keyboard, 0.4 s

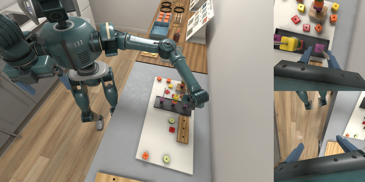R -306 367 275, 0 100 0, 98 0 18, 110. L 298 703 401, 10 93 36, 96 1 -28, 48. Base. Camera 1659, -1 81 58, 100 1 0

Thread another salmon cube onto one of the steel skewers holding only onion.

L> d5 r78 s2
